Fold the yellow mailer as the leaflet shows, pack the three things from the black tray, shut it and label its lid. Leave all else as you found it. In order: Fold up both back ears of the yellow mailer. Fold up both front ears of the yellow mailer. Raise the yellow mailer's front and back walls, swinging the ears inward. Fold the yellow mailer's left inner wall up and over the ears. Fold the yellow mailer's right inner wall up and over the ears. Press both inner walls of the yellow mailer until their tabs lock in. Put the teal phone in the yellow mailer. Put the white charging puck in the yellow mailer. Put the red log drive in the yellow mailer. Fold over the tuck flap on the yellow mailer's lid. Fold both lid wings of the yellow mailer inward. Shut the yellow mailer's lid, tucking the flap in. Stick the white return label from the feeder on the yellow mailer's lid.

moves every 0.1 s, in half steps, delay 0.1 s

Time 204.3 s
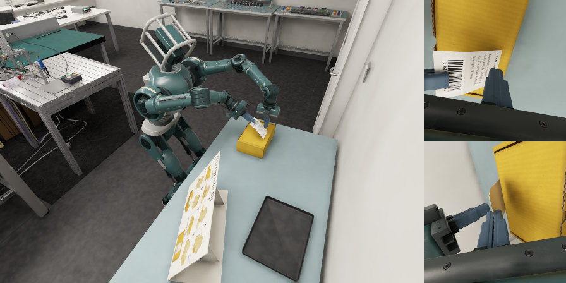C541 R558693510576550460456586524000e487631472 L573699505502600499589498454000e541635573

hold
hold
hold
R500500497
hold
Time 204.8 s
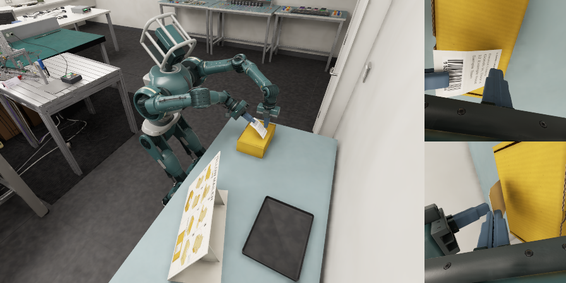C541 R558694509576550460455586524000e487631472 L573699505502600499589498454000e541635574

hold
hold
R500518497
R500538497 L499508498
R493544501 L490544498
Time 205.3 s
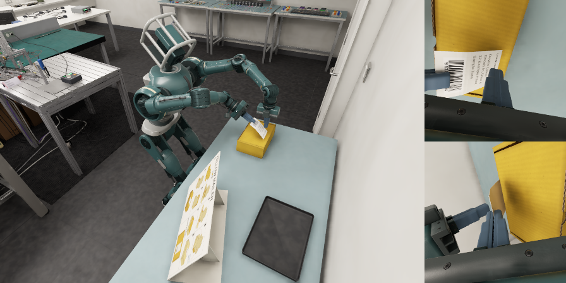C541 R558696509576550460455586524000e488634472 L573699505502600499589498454000e541635573

R485540507 L485580497
R484536508 L487582497
R486538509 L494560499
R489536506 L497530500
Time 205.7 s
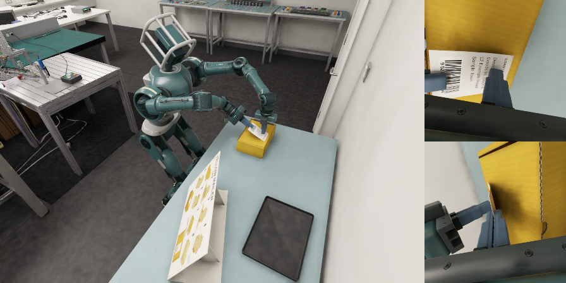C541 R556704510577550460456586524000e490638473 L571713504502600499589498454000e543641573

R493534504500500500514
R498516501
R500498500 L500508500
L500496500
